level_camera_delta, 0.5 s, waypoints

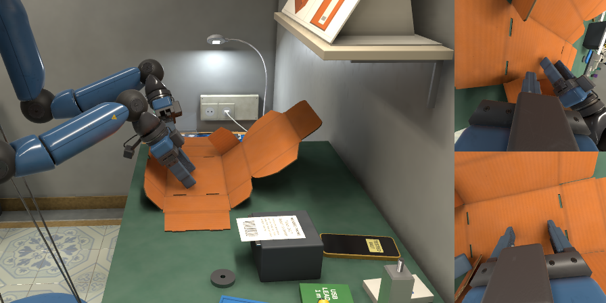R -89 521 1062, 58 82 5, 8 0 -100, 70. L -134 489 1179, 35 74 -58, 6 -63 -77, 0. Base. Camera 542, 1 40 92, 100 -1 0

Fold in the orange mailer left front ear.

R484425454517498510461 L535463505547489482538 B500500500
